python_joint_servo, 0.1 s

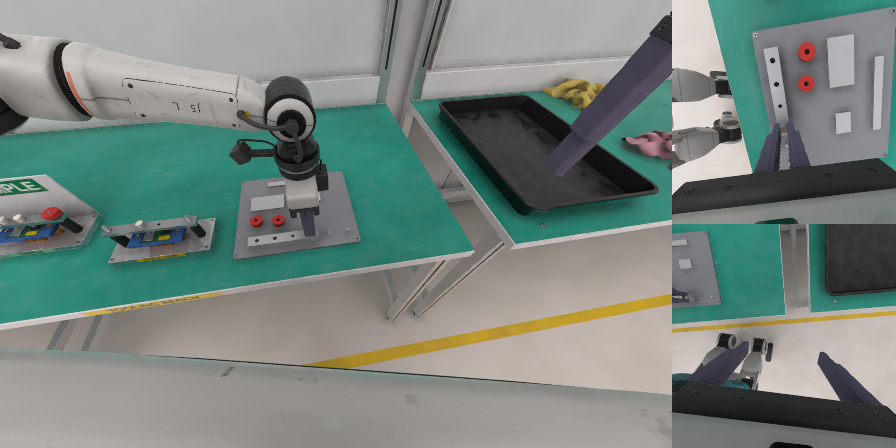R joints 135 61 -100 107 -59 111 -129, 360 -300 285, 0 0 -100, 0 -100 0, 128. L joints 103 26 -107 104 -82 76 -2, 426 81 40, 0 0 -100, 98 22 0, 13. Torso joints 291. Base. Camera 143 4 444, 59 4 -81, 6 -100 0
right.servo_j([2.354, 1.062, -1.739, 1.875, -1.036, 1.942, -2.258])
right.gripper.move(0.128)
left.servo_j([1.792, 0.450, -1.868, 1.813, -1.424, 1.332, -0.037])
left.gripper.move(0.013)
torso.move(0.291)
base.move(0.000, 0.000, 0.000)

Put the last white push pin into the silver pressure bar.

left.servo_j([1.805, 0.453, -1.857, 1.814, -1.409, 1.346, -0.040])
left.gripper.move(0.009)
